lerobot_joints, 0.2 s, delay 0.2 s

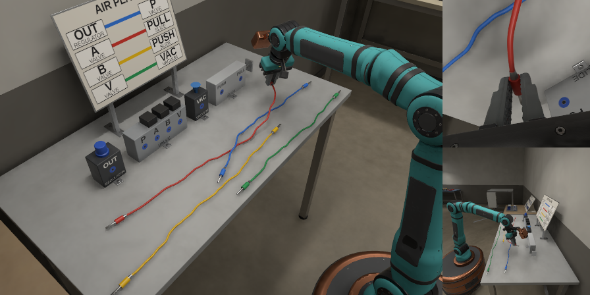R joints 20 9 91 -4 62 11, 763 -270 952, 26 -16 -95, 50 87 -1, 12. Camera 174 725 1697, 47 -55 -69, -77 -64 -1
{"j1.pos": 20.1, "j2.pos": 8.7, "j3.pos": 91.4, "j4.pos": -3.7, "j5.pos": 62.2, "j6.pos": 10.9, "grip.pos": 11}

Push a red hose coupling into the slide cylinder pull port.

{"j1.pos": 20.6, "j2.pos": 12.3, "j3.pos": 87.9, "j4.pos": 3.6, "j5.pos": 62.2, "j6.pos": -12.0, "grip.pos": 0}
